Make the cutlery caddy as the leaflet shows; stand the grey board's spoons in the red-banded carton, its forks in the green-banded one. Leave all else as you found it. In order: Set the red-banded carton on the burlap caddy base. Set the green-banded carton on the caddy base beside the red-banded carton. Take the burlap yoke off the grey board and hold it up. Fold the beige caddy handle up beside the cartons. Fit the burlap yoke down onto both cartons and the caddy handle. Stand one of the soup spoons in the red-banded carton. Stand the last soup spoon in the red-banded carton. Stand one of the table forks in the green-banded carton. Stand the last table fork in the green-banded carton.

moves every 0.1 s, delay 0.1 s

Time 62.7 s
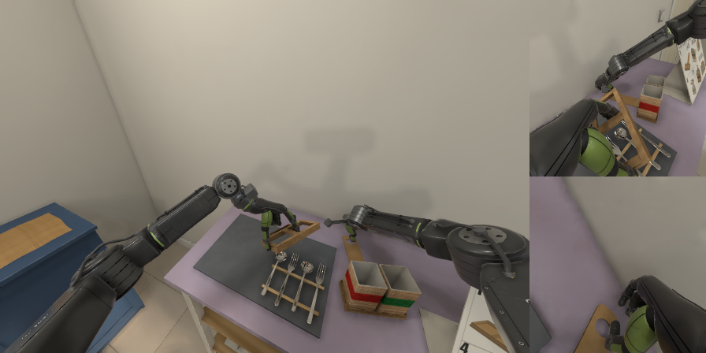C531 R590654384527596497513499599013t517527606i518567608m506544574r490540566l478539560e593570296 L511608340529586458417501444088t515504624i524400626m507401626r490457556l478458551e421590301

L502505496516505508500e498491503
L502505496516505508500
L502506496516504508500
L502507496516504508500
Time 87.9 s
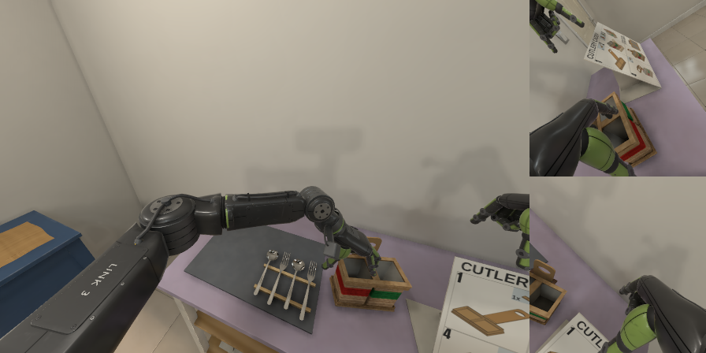C530 R619577314500600501521499598068t515490624i515602625m506543574r490541566l479540559e632562224 L553614323503600500400503508096t515512623i524394624m506394625r490460566l479461559e454564310

L485498506500496500500 B500500480
L483499506500495500500 B500500479
L483499506501495500500 B500500478
L482499507501496500500 B500500478
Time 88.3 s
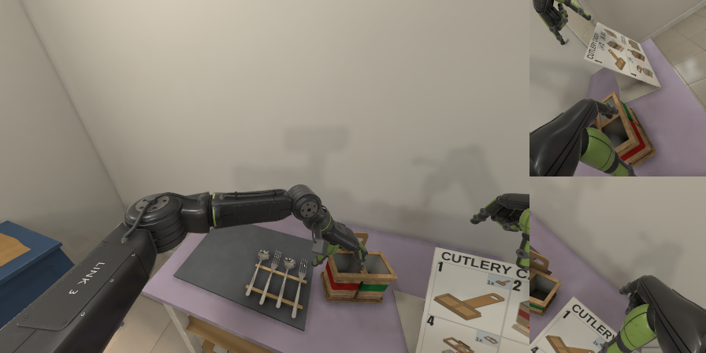C530 R619577314500600501521499598068t515490624i515602625m506543574r490541566l479540559e632562224 L546614326503600500400503502096t515512623i524394624m506394625r490460566l479461559e448564311

L482499506500496500500 B500500477
L482499506500495500500e485494500 B500500477
L482499506500495501500 B500500477
L481499505500496501500 B500500477
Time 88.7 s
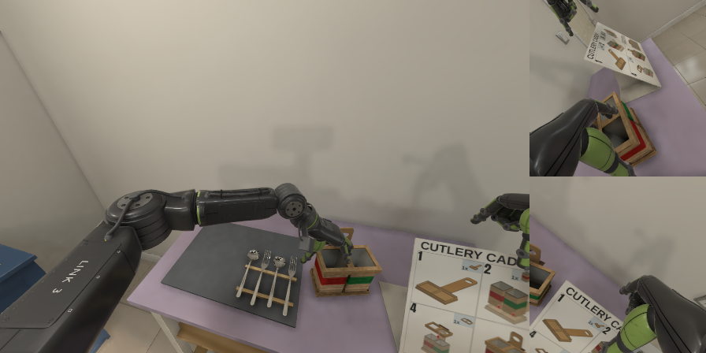C530 R619577314500600501521499598068t515490624i515602625m506543574r490541566l479540559e632562224 L539614329503600501400503495096t515512623i524394624m506394625r490460566l479461559e440562311

L482499504500496500500 B500500477
L483499504500496500500 B500500478
L483499504500496500500 B500500480
L484499504500496500500 B500500481
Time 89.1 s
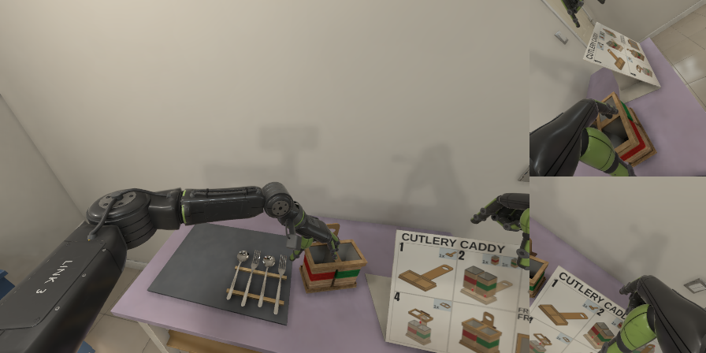C530 R619577314500600501521499598068t515490624i515602625m506543574r490541566l479540559e632562224 L531614332502600501401502489096t515512623i524394624m506394625r490460566l479461559e433561310

L485499503500496500500 B500500482
L487499502500497500500 B500500484
L488499501500497500500 B500500486
L489499501500498500500 B500500487
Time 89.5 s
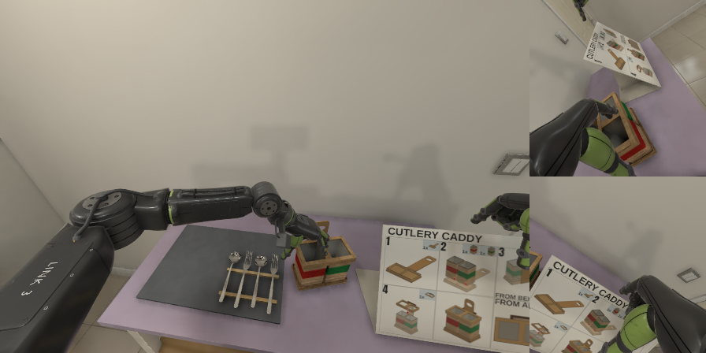C530 R619577314500600501521499598068t515490624i515602625m506543574r490541566l479540559e632562224 L526614333503600501401503483096t515512623i524394624m506394625r490460566l479461559e428561310

L491499501500498500500 B500500489
L493499501 B500500492
L494499500500499500500 B500500494
L496499499
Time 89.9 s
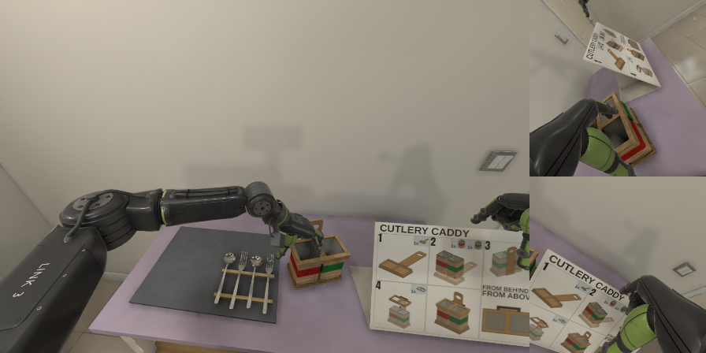C530 R619577314500600501521499598068t515490624i515602625m506543574r490541566l479540559e632562223 L522614334502600501402503481096t515512623i524394624m506394625r490460566l479461559e425561309

hold
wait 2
Li499500500m500509500
Li496500500m499530494
Li493500499m499552474
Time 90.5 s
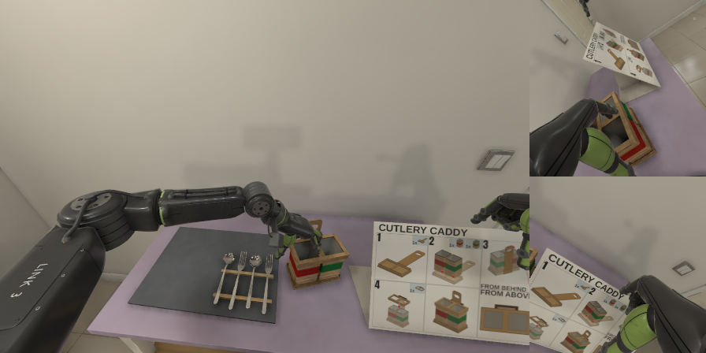C530 R619577314500600501521499598068t515490624i515602625m506543574r490541566l479540559e632562223 L522614334502600501402503480096t515512623i523394624m506396625r490460566l479461559e424561309

Li493500499m500550454
Lm501528458
hold
hold
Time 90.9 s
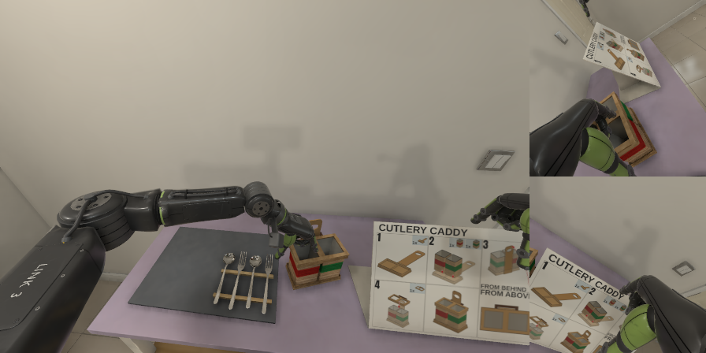C530 R619577314500600501521499598068t515490624i515602625m506543574r490541566l479540559e632562223 L522614334502600501402503480070t515512623i516398625m506455582r490460566l479461559e424561309

hold
hold
hold
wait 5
L493499501499501500500t500484501i500510500
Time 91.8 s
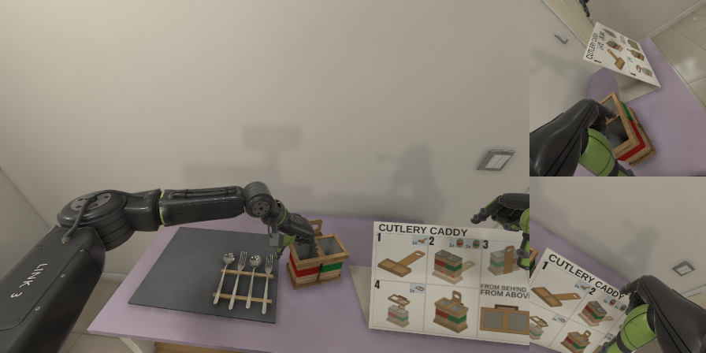C530 R619577314500600501521499598068t515490624i515602625m506543574r490541566l479540559e632562223 L522614334502600501402503480070t515512623i515398625m506456575r490460566l479461559e424561309

L485501504t500482498i500511500
L473504510497503501500t500484495i500510499
L464508514495506501500t500488488i500511487
L460516518495508501500t501490492i500510492m500500499
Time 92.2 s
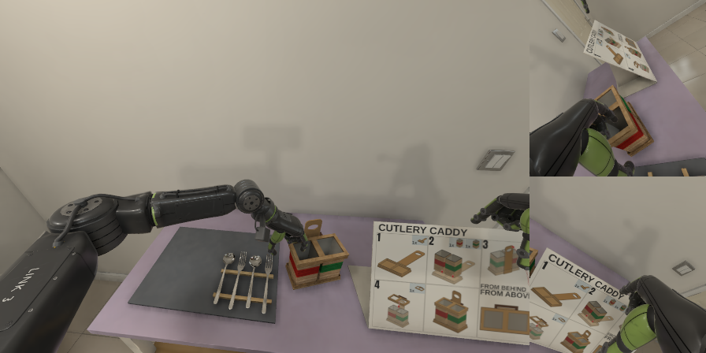C530 R619577314500600501521499598068t515490624i515602625m506543574r490541566l479540559e632562223 L513615337501600497401501484044t515493620i515411625m506456575r490460566l479461559e420563308

L462525520495509501500t500493500i500508498m500500498r500500499l500499499
L468534520495509500500t500499497i500502493m500501500r500500501l500500501
L475539519497509500500t498500494i500501491r500500501l500500501e508523499
L480542517498509500500t500501493m500500501e515522501
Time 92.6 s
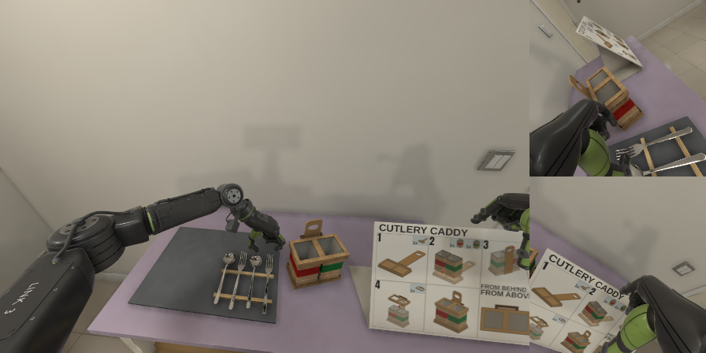C530 R620577314500600501521499598068t515490624i515602625m506543574r490541566l479540559e633562223 L498629346500599489400499497031t516485614i515422614m506457574r490460566l479461559e416573305

L483542516499508499500e518522501
L487538513499506499500r500500499
L491529510500505500500
L494519506500503500500
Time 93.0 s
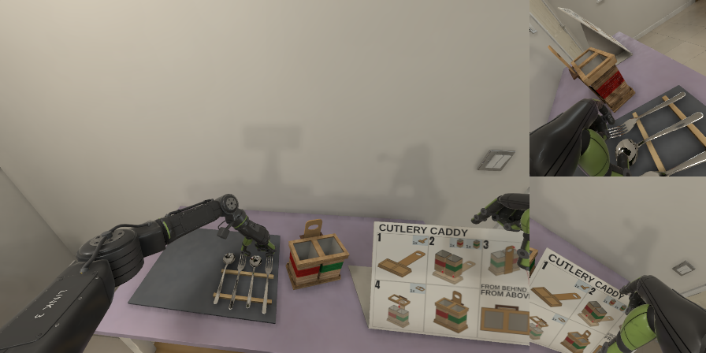C530 R620577313500600501521499598068t515490624i515602625m506543574r490541566l479540559e632562223 L492646352499599487400500508032t515485608i515421609m506456575r490460566l479461560e423582305

L496511503
L498504501
hold
L499499499500501500500
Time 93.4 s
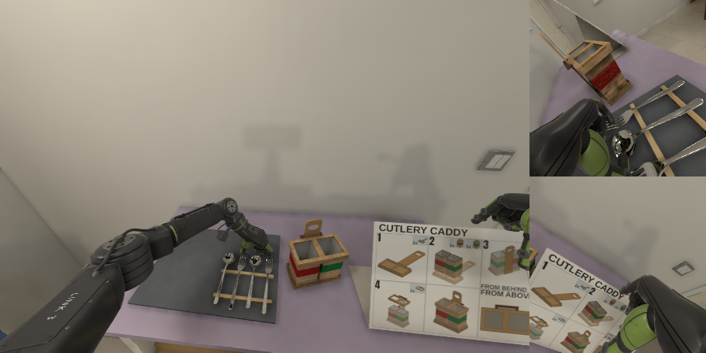C530 R619577313500600501521499598068t515490624i515602625m506543574r490541566l479540559e632562223 L490651354499599487400500510032t516485608i515421609m506456575r490460566l479461560e427586306

hold
hold
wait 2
L499499500
L500499500
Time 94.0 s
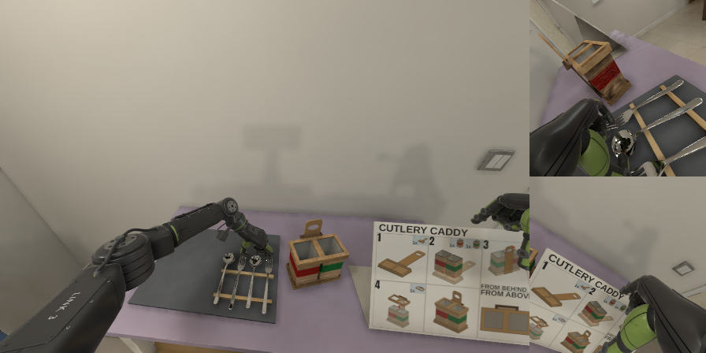C530 R619577313500600501521499598068t515490624i515602625m506543574r490541566l479540559e632562223 L490651354499599486401500511032t516485608i515421609m506456575r490460566l479461560e428586306

L500499500
hold
hold
hold
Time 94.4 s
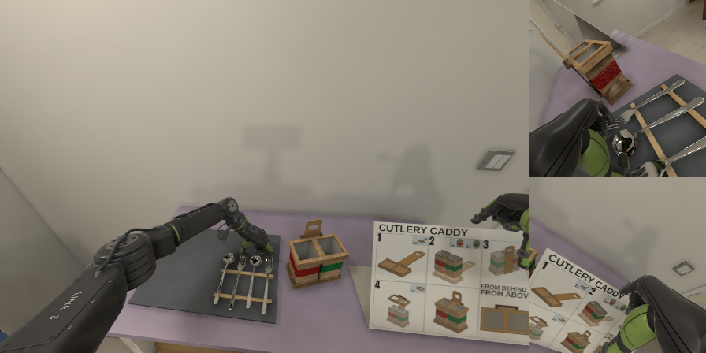C530 R619577313500600501521499598068t515490624i515602625m506543574r490541566l479540559e632562223 L490651354499599486401500510032t516485608i515421609m506456575r490460566l479461560e429586306

L497504498501500500500
L496509498
L497510498
L499508499
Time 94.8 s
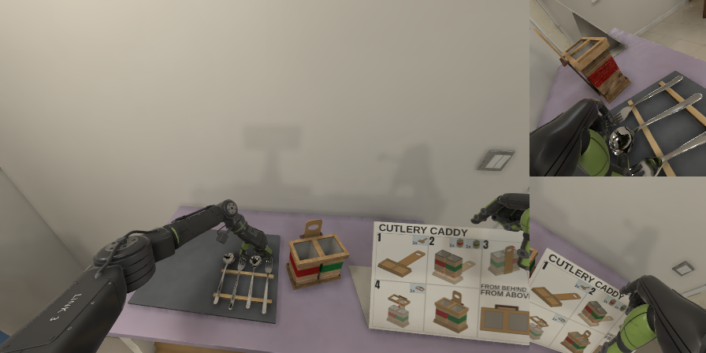C530 R619577313500600501521499598068t515490624i515602625m506543574r490541566l479540559e632562223 L490654354499599487401500510032t516485608i515421609m506456575r490460566l479461560e428587305

hold
L499500499
hold
Lt502488498i502512499
hold
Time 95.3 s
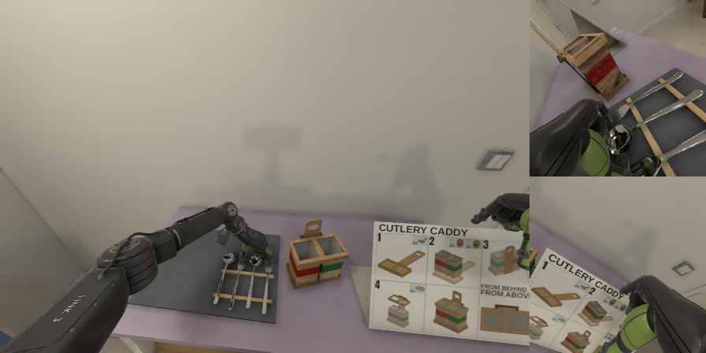C530 R619577313500600501521499598068t515490624i515602625m506543574r490541566l479540559e632562223 L490656354499599487401500511032t516485608i515421609m506456575r490460566l479461560e429588305

hold
Lt499503500i500503498m500500499
Lt499499499i501507496m500500497r500500498l500499498
Lt500494498i502510495r500500497l501500497
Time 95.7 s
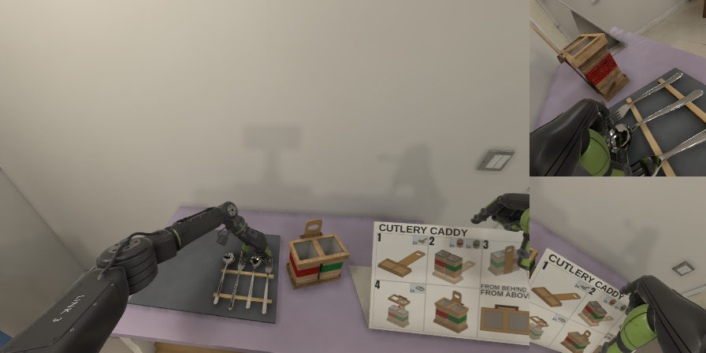C530 R619577313500600501521499598068t515490624i515602625m506543574r490541566l479540559e632562223 L490655354499599487401500511024t517481608i517427609m506456574r490460566l479461560e429588305

Lt500491498i501508497m500500497r500500497l501500497
Lt501489496i501510497m500500497r500500497l501499497
Lt501492497i501507499m500500497r500500497l501500498
Lt500495497i500505499m500500497r500500497l500500498
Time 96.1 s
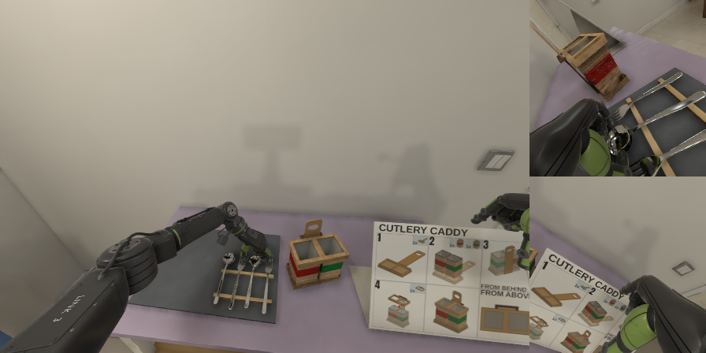C530 R619577313500600501521499598068t515490624i515602625m506543574r490541566l479540559e632562223 L490656354499599487401500511025t516482608i517428607m506456570r490460562l479460556e429588305

Li501505499m500500497r500500497l500500498
L499497498502500500500i501506498m500500497l500500498
L500494498504500500500m500500497r500499498l500499498
L500487497508501499500
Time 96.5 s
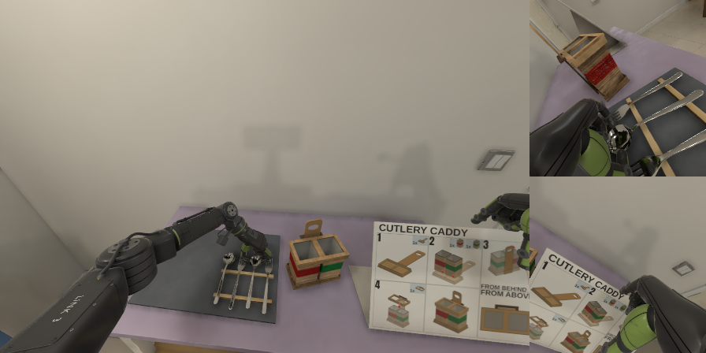C530 R619577313500600501521499598068t515490624i515602625m506543574r490541566l479540559e632562223 L490655354499599488401500511024t517481607i517427609m506456566r490460559l479460553e428588305

L500479495512502498500m500499498r500499498l500499499
L501474493516502497500i501507497r499499499l500499499e468485495
L502472491518502497500i501508497m500499498r499499499l500499499
L502472490518504497500t499495498r500499499
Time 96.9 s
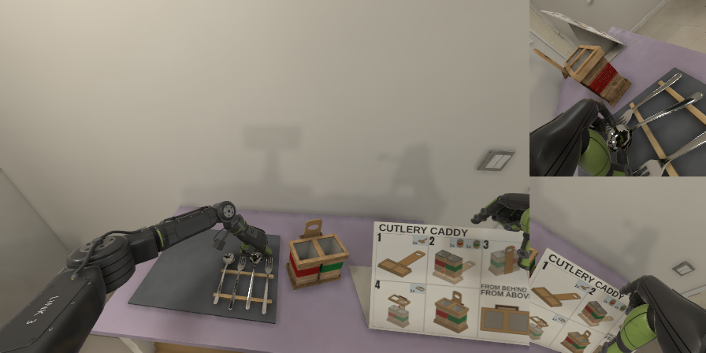C530 R619577313500600501521499598068t515490624i515602625m506543574r490541566l479540559e632562223 L490648353501600506401500513025t517481607i517427609m506455564r490459557l478459552e417584303

L502473488518505497500r500499499
L503473487518505496500r500499499
L503474485517506495500
L502475484517506495500
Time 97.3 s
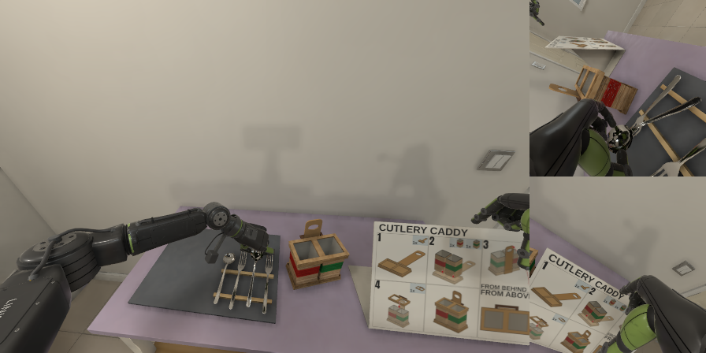C530 R620577314500600501521499598068t515490624i515602625m506543574r490541566l479540559e632562223 L492635350506594533402500519025t517481607i516427609m506455562r490458556l478458551e405578299

L502477483517507496500i502509497
L501478482517507495500e483493489
L500479481516507494500t500494498
L500479480516508494500
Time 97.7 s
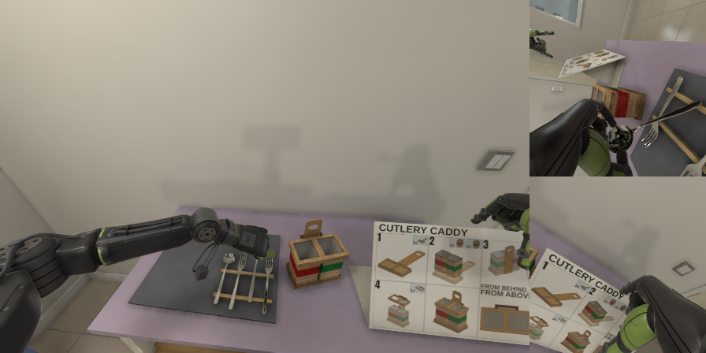C530 R620577314500600501521499598068t515490624i515602625m506543574r490541566l479540559e633562223 L494625344517581555404500529025t517481607i517427609m506455562r490457556l478458551e396575294

L502478480516508494500
L508471484513505495500i501510496
L517460490507501498500t500493498
L525454497503499499500
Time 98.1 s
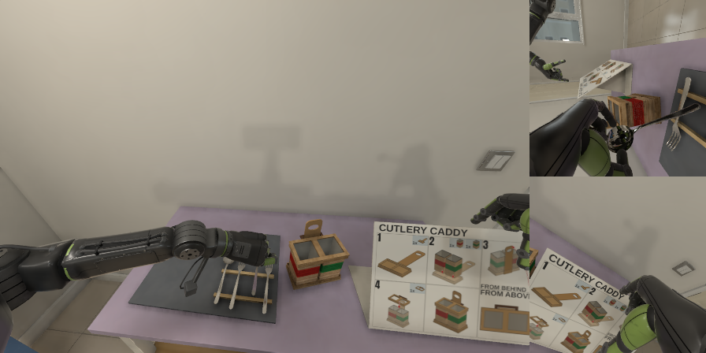C530 R620577314500600501521499598068t515490624i515602625m506543574r490541566l479540559e633562223 L497614337530565570408500539025t517481607i517427609m506455562r490457556l478458551e391575289

L531454503503497499500
L533458508504496499500
L535461512506496498500t500492498
L538467516507495497500i502511496
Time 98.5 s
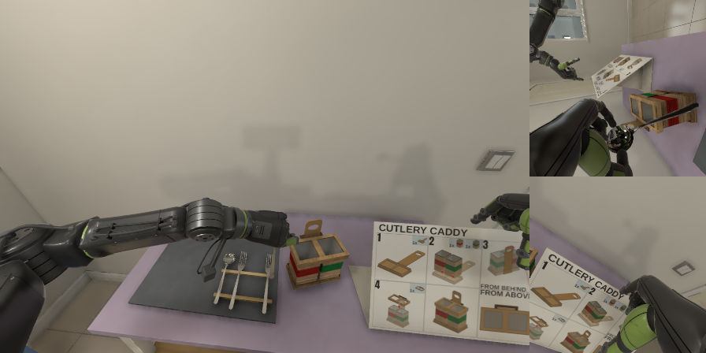C530 R620577314500600500521500598068t515490624i515602625m506543574r490541566l479540559e632562223 L510594338528561574407499536025t517481607i517427608m506455562r490457556l478458551e401570298

L541473518508494497500
L540482518509494497500t500491497i502512495
L536491516509495496500
L526497511507496497500
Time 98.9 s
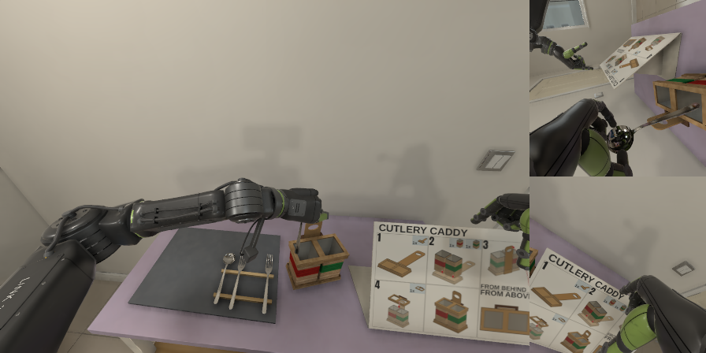C530 R620577314500600501521499598068t515490624i515602625m506543574r490541566l479540559e632562223 L527582346523551583404499528025t517481608i517428608m506455562r490457556l478458551e419568307

L516500506505497498500
L508500502
L502500500
hold
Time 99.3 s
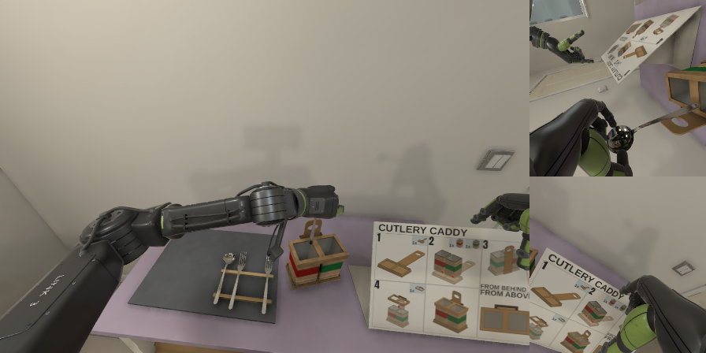C530 R619577314500600501521499598068t515490624i515602625m506543574r490541566l479540559e632562223 L536582350521544587403500523025t517481608i517428608m506455562r490457556l478458551e428571309

hold
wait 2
L498501499499500500500
L498505498496500501500
L498515498494500502500e500500500
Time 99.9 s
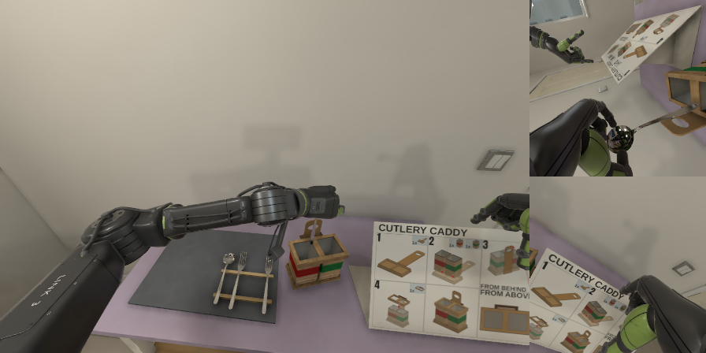C530 R619577314500600501521499598068t515490624i515602625m506543574r490541566l479540559e632562223 L536582350521544587403500523025t517481608i517428608m506455562r490457556l478458551e429572309

L499526497494501501500e500507499
L498538496496501500500
L498545496498500500500
L498544496
